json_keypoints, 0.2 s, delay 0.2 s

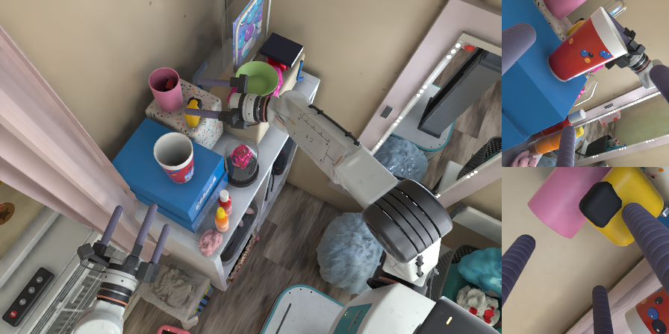R 718 -322 287, 94 25 -23, -22 -5 -97, 91. L 658 -8 295, 26 -96 -11, -37 -20 91, 116. Camera 375 87 1094, 16 -36 -92, -88 -48 4
{"right": {"points": [605.2, -351.8, 314.1, 730.4, -319.3, 341.1, 706.0, -324.8, 233.0]}, "left": {"points": [627.2, 107.3, 307.5, 632.9, -21.4, 356.7, 683.0, 5.4, 233.2]}}

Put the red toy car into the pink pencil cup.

{"right": {"points": [611.6, -370.2, 370.5, 733.7, -348.6, 350.6, 700.9, -349.3, 284.8]}, "left": {"points": [627.2, 107.9, 307.6, 633.0, -20.9, 356.7, 683.1, 6.1, 233.2]}}
